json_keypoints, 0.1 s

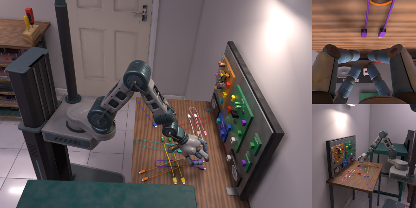R 690 -40 87, 70 10 -71, 40 77 50, 28, tips 0 -24 156, 24 0 155, 0 23 156, -24 0 155. Base. Camera 528 -918 1068, -9 78 -62, 98 18 9
{"arm": {"points": [606.8, -52.8, 172.0, 680.6, -59.0, 74.6, 699.8, -22.0, 98.7], "thumb": [0.0, -24.3, 155.9], "index": [23.6, 0.0, 155.3], "middle": [0.0, 22.8, 155.6], "ring": [-23.7, 0.0, 155.3]}, "base": [0.0, 0.0, 0.000]}

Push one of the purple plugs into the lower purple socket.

{"arm": {"points": [608.1, -42.8, 165.0, 677.0, -60.3, 64.6, 703.7, -21.2, 90.7], "thumb": [0.0, -27.0, 157.9], "index": [27.6, 0.0, 157.3], "middle": [0.0, 27.7, 157.5], "ring": [-27.7, 0.0, 157.2]}, "base": [0.2, 0.0, 0.000]}
